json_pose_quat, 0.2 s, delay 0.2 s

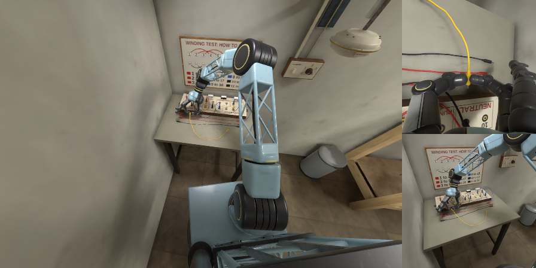R 739 195 55, -36 41 -84, 23 91 35, 2, tips 0 -15 156, 30 96 176, 0 11 159, -30 102 174. Base. Camera 13 194 787, 58 -7 -81, -12 -99 0
{"arm": {"position": [0.739, 0.195, 0.055], "rotation": [0.203, -0.078, -0.955, -0.200], "gripper": 0.002, "thumb": [0.000, -0.015, 0.156], "index": [0.030, 0.096, 0.176], "middle": [0.000, 0.011, 0.159], "ring": [-0.030, 0.102, 0.174]}, "base": [0.000, 0.000, 0.000]}

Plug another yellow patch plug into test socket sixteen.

{"arm": {"position": [0.754, 0.191, 0.036], "rotation": [0.206, -0.090, -0.956, -0.189], "gripper": 0.000, "thumb": [0.000, -0.002, 0.149], "index": [0.030, 0.095, 0.176], "middle": [0.000, -0.010, 0.146], "ring": [-0.030, 0.108, 0.170]}}
